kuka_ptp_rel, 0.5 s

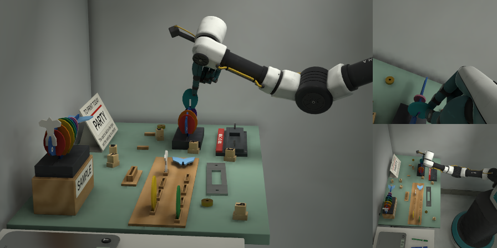R joints 53 41 64 -13 -104 91, 480 -673 948, 20 -16 -97, -49 -87 4, 0, tips 15 38 124, 16 52 126, 7 44 63, -10 42 57, -22 42 52. Torso joints 258. Base. Camera 1030 1003 1326, -29 -92 -26, -95 30 0

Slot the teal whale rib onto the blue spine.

PTP_REL {A1 -4.62, A2 -0.62, A3 -0.69, A4 1.57, A5 3.49, A6 3.86}
